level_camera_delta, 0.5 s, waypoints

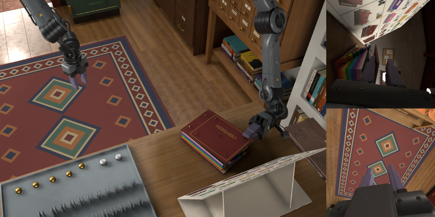R -368 971 1052, 1 100 -1, -61 0 -79, 38. L 291 995 767, -71 -10 -70, 1 -99 13, 28. Base. Camera 1081, -1 73 68, 100 2 0

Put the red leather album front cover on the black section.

R492506505501500501500 L559488496500500498501 B500500500
